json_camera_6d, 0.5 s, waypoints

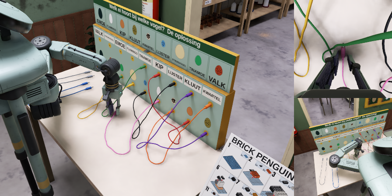R -163 64 1462, 0 81 58, 95 19 -27, 26. Base. Camera 922, 0 -82 -58
{"arm": {"position": [-0.163, 0.064, 1.462], "rotation": [0.326, -0.552, 0.767, 0.945, 0.187, -0.268], "gripper": 0.026}, "base": [0.000, 0.000, 0.000]}

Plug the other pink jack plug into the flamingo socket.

{"arm": {"position": [-0.163, 0.072, 1.467], "rotation": [0.327, -0.552, 0.767, 0.945, 0.186, -0.269], "gripper": 0.000}, "base": [0.000, 0.000, 0.000]}
